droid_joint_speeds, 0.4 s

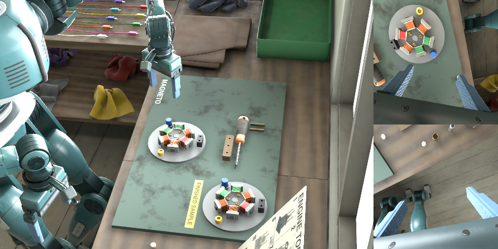R joints 99 78 -97 123 -87 90 -135, 360 -329 207, 0 0 -100, 0 -100 0, 110. L joints 99 59 -106 121 89 -80 -48, 388 235 165, 1 -1 -100, -95 32 -1, 80. Torso joints 386. Base. Camera 1041 -1035 1301, -31 67 -67, 92 38 -5

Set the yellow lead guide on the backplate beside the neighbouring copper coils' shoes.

[0.00, 0.00, 0.00, 0.00, 0.00, 0.00, 0.00, 0.00, 0.01, 0.05, 0.01, 0.02, 0.01, -0.02, -0.03, 0.27, 0.000, 0.000, 0.000, 0.000]
